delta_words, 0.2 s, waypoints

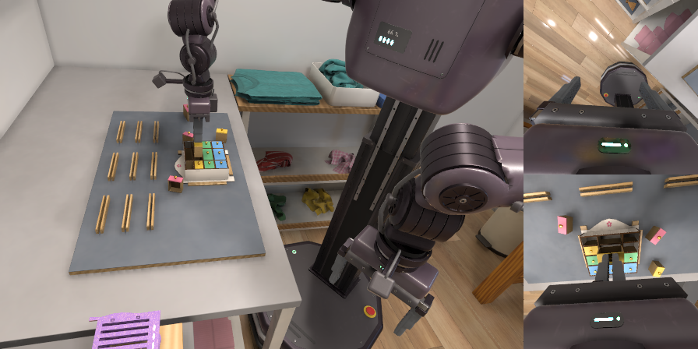R -104 453 706, 0 100 0, -22 0 98, 6. L 235 453 278, 0 100 0, -74 0 68, 110. Base. Camera 564, 9 62 78, 99 -14 0

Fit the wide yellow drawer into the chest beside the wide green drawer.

R right 1 down 3 close 6 L right 0 tipaway 0 B500500500
